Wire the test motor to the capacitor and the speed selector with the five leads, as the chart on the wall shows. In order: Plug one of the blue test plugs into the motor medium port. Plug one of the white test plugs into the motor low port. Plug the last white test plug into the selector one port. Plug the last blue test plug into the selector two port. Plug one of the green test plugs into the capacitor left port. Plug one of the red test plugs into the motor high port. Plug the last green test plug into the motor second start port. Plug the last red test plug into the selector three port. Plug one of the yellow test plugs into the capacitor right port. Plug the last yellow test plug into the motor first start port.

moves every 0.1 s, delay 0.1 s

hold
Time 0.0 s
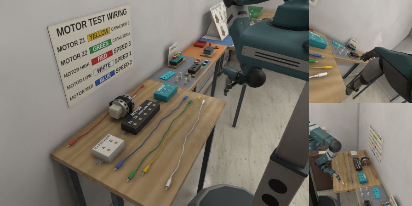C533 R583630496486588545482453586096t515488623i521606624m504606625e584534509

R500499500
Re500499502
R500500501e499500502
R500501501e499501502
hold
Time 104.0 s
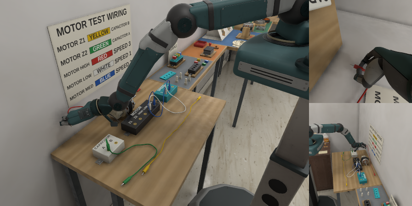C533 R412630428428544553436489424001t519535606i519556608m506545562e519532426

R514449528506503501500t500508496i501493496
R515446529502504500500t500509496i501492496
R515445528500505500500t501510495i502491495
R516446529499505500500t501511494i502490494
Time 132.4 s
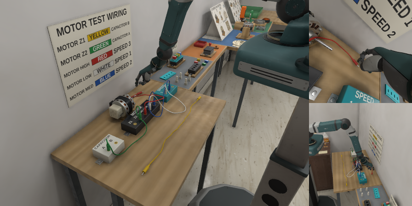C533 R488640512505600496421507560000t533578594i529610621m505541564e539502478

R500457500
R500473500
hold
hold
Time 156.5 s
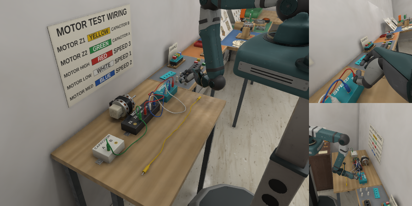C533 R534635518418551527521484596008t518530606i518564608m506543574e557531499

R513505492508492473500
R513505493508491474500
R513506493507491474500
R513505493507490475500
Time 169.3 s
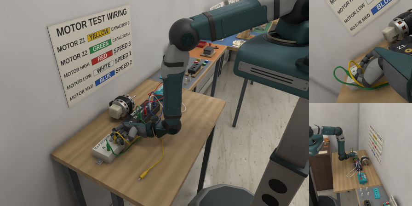C533 R459646409428523435434506575000t518536606i519556609m507545563e522548422

hold
R502503501t502516491i503485489m500500501
R501502501t500508496i501493494m500498503
Rt500498500i500503498m500499506
R501502501t500494502i499507499m500499510
Rt500493502i499507499m500500509
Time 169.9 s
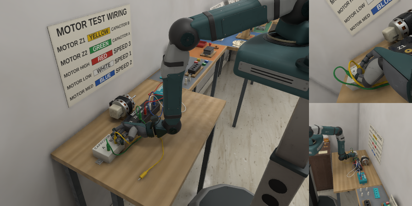C533 R459646409428523435434506575000t518535606i519558607m507543567e522547422

Rt499494502m500501508
Rt500498499i500502500
Rm499502504
R501500500499500500500
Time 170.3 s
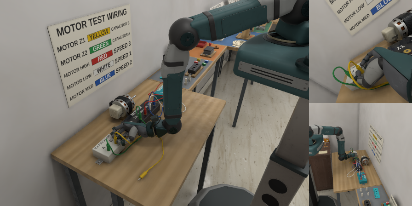C533 R460646409428523435434506575009t518529607i518564607m506543575e522547423

R505494503499501500500
R510486507m500501500
R513475508501501499500m500500498
R514470504503500498500
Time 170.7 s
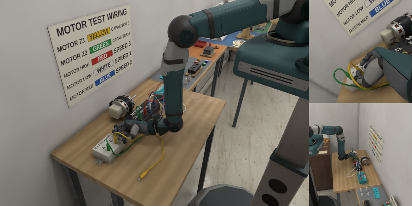C533 R463642412427523436435506576010t518530606i518564607m506545577e520541424

R519479490510495493500
R526494476517490488500m500499499
R529504469521486487500t499500500
R528509468521484487500
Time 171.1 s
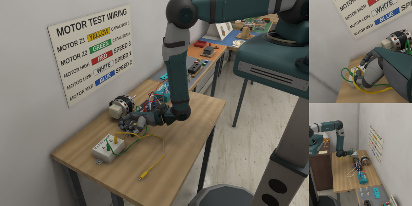C533 R472636407437544436429501570009t518530606i518564607m506544575e519527419

R526514469520483487500
R524517471520483487500
R522519473519482488500
R519520475518482489500
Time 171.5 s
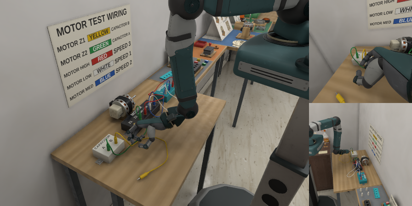C533 R484644395463572442414497550009t517530606i518564607m506544574e521521410

R516519480515485490500
R512515485511488493500
R507508491506493496500
hold
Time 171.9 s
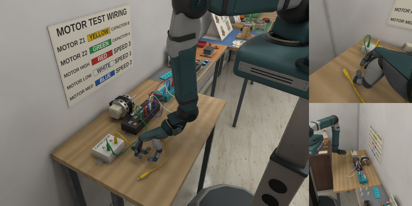C533 R491652388484586452405499531009t517530606i518564607m506544574e522521405

R501500499
hold
hold
hold
R498506488498499501500
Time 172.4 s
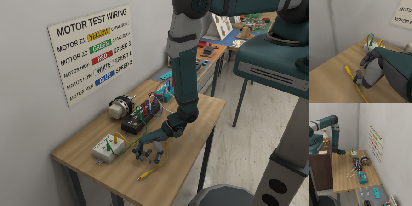C533 R491652387485587452405500530009t517530606i518564607m506544574e522520405

R495513478495499501500
R495516478495499501500
R497515484497499501500
R499512492498500501500
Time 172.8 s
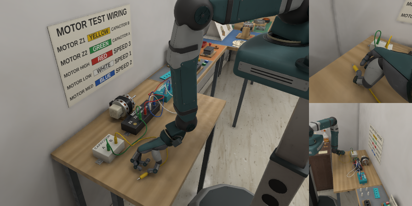C533 R490658379484584447404500529009t517530606i518564607m506544574e524528400

R500510497
R500506499
R500502500
Rt500499501
Ri499500501
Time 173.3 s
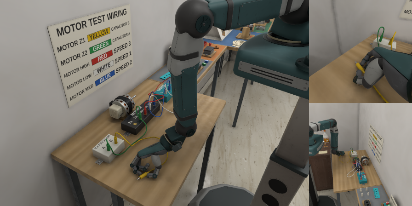C533 R490660378484583446404500529008t518530606i518564607m506544574e524531400

Rt500504501i500496501
hold
Ri501495500
Rt500503500i501495500
Ri500495500
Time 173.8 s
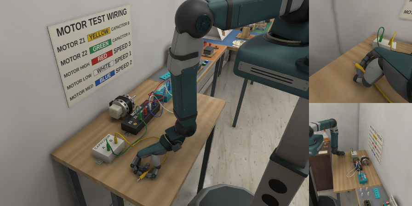C533 R490660378484583446404500529003t518533606i518560608m506543574e524531400

Rt500499499i500499499
Rt499501498i500497498m500500497
Rt500505497i501495497
Rm501500497
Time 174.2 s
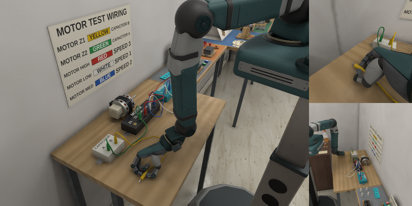C533 R489661378484583446404500529002t518534605i519558607m506543573e524531400

R501501500500500500500t500506498i501494498m501500497
R501501500m500500497
Rm500500497
Rt501506498i501494498m500500497
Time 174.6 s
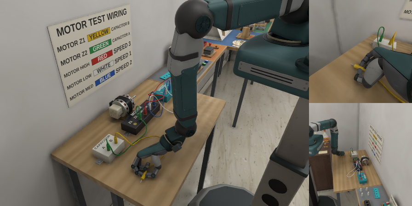C533 R490661378484583446404500529000t518535605i519557607m506543569e524531400

R501500500t501507498i501493497m500500497
R501495500t502511495i502489494m500500497
R500487501501499500500m500500497
R499478506505496502500t501508497i501491496
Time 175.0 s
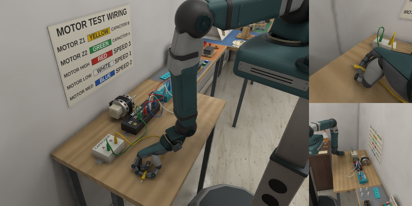C533 R490659378484583447404500529000t518536605i520557608m506544566e524528400

R498473511510493505500t501505498i499494497m500501498
R497472516515489507500
R497475521520486509500t501506498m500501499
R497478524522485509500t501507497i501493496
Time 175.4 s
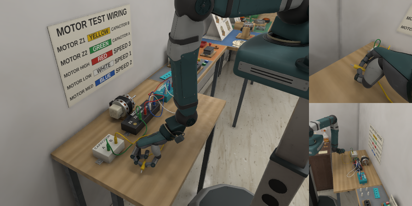C533 R489648384482590460402488515000t518535606i519557608m506544563e523517404

R497481525523485509500t502509496i502492495
R497485526524485509500t501505498i501495497
R498488528524486508500t501506497i501493496
R498489529524486508500t501508496i501492495
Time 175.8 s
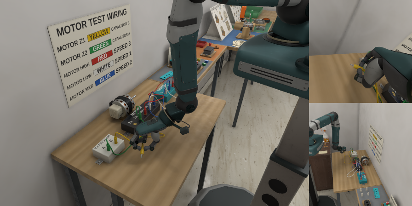C533 R487641396475596488405473486000t518536606i519557608m506545563e523509410

R498490531525487508500t502509496i502491495
R498491532525487507500t502508497i502492496
R499493531525488506500t502509496i502491495
R498494531525488506500t501508497i501492495
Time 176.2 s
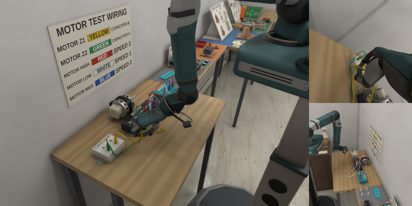C533 R485637410464592516413473458000t518536606i519557608m506545563e522507417

R497494532526488506500t501506497i501493495
R495495532527488505500t501505498i501494496
R493496531527489504500
R492498531527489504500
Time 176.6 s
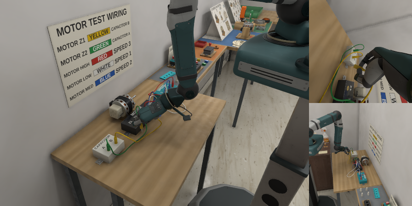C533 R483634424451577542425487435000t518536606i519557608m506545563e521507424

R491500531526490504500
R490506529524491503500
R488511526520493502500
R490514518512496501500
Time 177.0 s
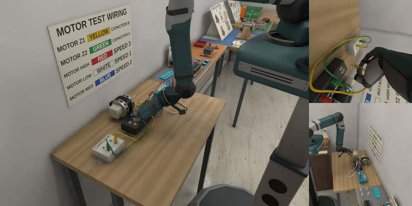C533 R478634437440555558435509424000t518536606i519557608m506545563e520512430

R493515510505499500500t502506498i501493496
R497510504t502505498i501494496
hold
Rt501505498
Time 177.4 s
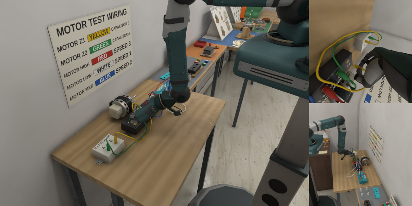C533 R475639441439550561437515424000t519536606i519557608m506545563e520517432

hold
hold
R500501500498501503500
R500502500496503505500
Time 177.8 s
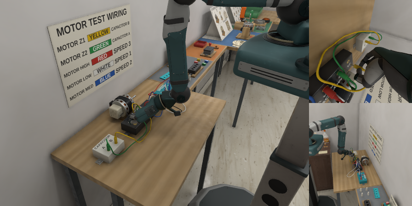C533 R475639441439550561436514424000t518536606i519557608m506545563e519517432

R500502500495503506500
R500502500495503506500
R500503500
R500504500
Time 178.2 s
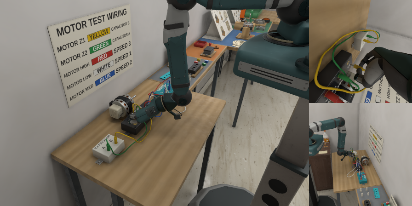C533 R475640441437550560432504426000t518536606i519557608m506545563e519521432

R500504500
R500504500
R500504500
R500504500
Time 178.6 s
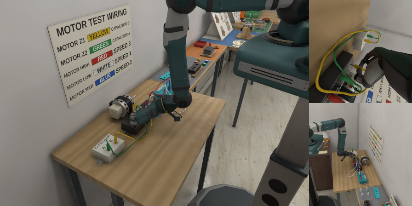C533 R475642441437549560432504426000t518536606i519557608m506545563e519523432

hold
R501501499
hold
hold
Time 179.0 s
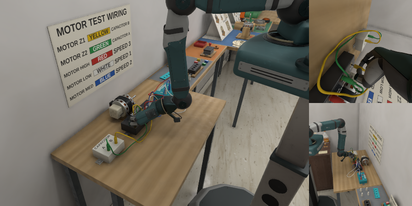C533 R475643440437549560432504426000t518536606i519557608m506545563e519524432

R500501501t502506498i501493496
R500502501t502507497i501492495
R501504501t502509496i501490494
R501504501t502511495i502489493
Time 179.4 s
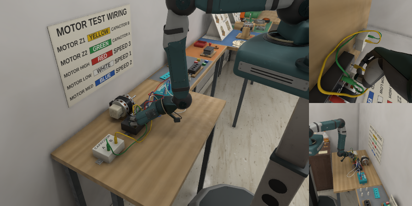C533 R475643441437549560432504426000t518536606i519557608m506545563e519524432

R501504501t503512494i503488492
R500504501t503514493i503486491
R501504501t503515492i503484489
R501504501t503516491
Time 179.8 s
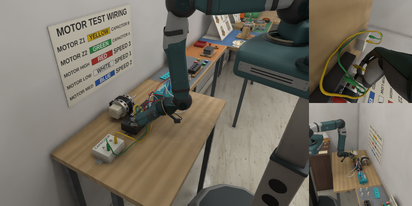C533 R476644441437549560432504427000t518536606i518557608m506545563e519526432

R501505501
R501506501
R501506501
R501507501
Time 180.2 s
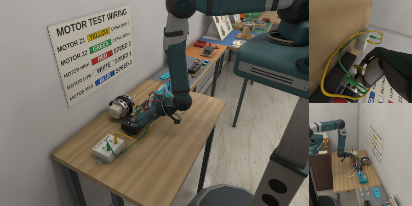C533 R476645441437549560432503427000t517536605i518557608m506545563e519526432

R501507501
R502508501
R501505501500500500500
hold
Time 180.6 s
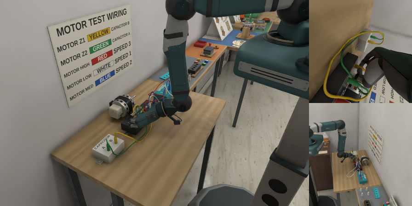C533 R476646441437549560432503427000t517536605i518557608m506545563e519528432

hold
R501502500500500499500t502508497i502491495
R500501500t501500500i500499500
R500500500t500498500i500502500
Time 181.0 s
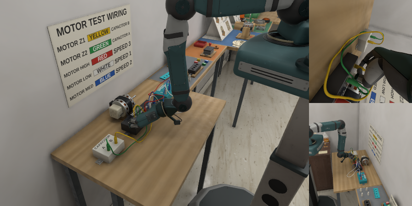C533 R476646441437550560432503427000t517536606i518557608m506545563e519527432

Rt500496501i499504500
Rt500495501i500504499
hold
Rt500499500i500503500m500499503
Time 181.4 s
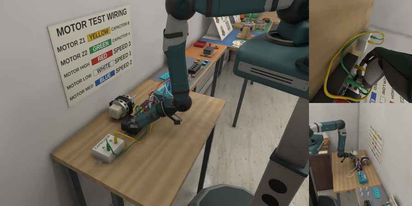C533 R476646441437550560432503427007t517531606i518561607m506545563e519527432

Rm500500506
R501499499t500500499m500500506
R505493495500499500500t500499500m500500506
R510485491500498500500m500499505
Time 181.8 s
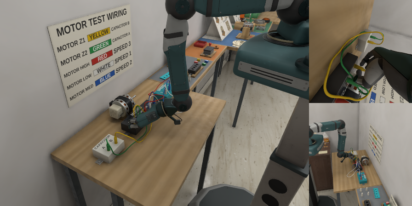C533 R476645440437550560433503426008t517531606i518563608m506544569e519526432

R512474490499498500500m500499504
R513466489496500499500m500500503
R520465487488503497500
R527466484481507495500
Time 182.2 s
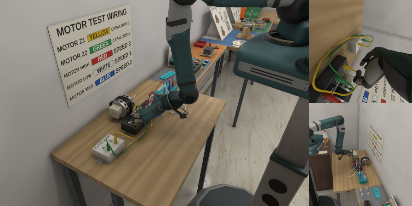C533 R483632435438556555432499426008t517530606i518563608m506544574e520512428

R531470482476510493500
R532474482474512491500
R532476483474513491500
R532478484476513491500
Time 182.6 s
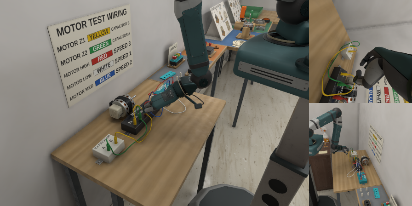C533 R498621426455580539420483442008t517530606i518563608m506544574e525494425

R528481485479512492500
R522484487483510493500
R513491493490506496500
hold
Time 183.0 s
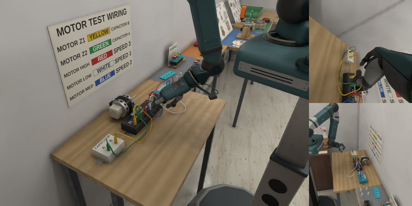C533 R508615421468592524411479458008t517530606i518563608m506544574e530485423

R500500500
hold
hold
hold
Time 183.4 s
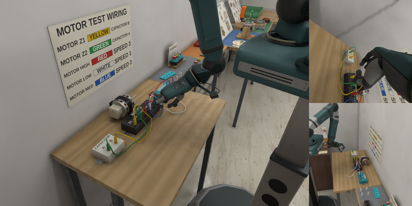C533 R508615421468592523411479459008t517530606i518563608m506544574e530485422

hold
hold
hold
hold
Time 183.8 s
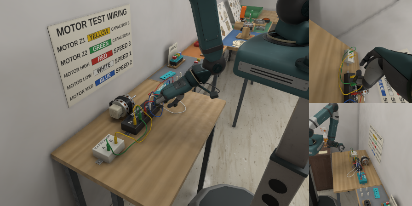C533 R508615421468592523411479459008t517530606i518563608m506544574e530485422

hold
hold
hold
hold
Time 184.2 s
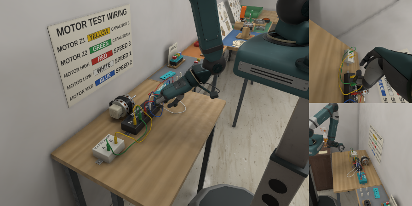C533 R508615421468592523411479459008t517530606i518563608m506544574e530485422

done
